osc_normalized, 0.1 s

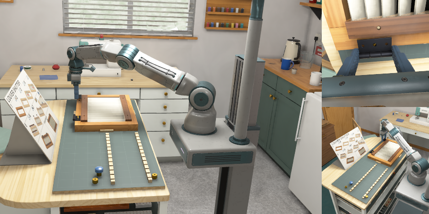R 619 -414 73, 0 0 -100, 2 100 0, 59. Base. Camera 594 1550 708, -21 -92 -33, -98 20 6

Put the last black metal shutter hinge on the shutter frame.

[0.004, -0.003, -0.016, 0.000, 0.000, 0.000, 0.10, 0.000, 0.000, 0.000]
